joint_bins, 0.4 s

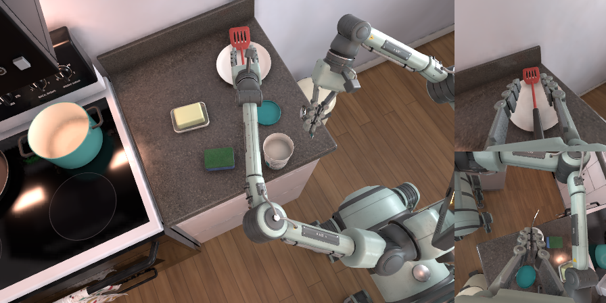R joints 119 -13 -67 40 -46 100 -80, 431 251 238, -39 51 -77, 49 82 29, 2. L joints -44 131 45 84 -67 18 9, 789 276 139, 87 -33 -36, -33 -94 6, 45. Torso joints 234. Camera 155 551 1007, 36 -9 -93, -41 -91 -7

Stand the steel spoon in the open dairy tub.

111 136 140 152 143 84 170 1 128 128 128 128 128 128 128 99 128
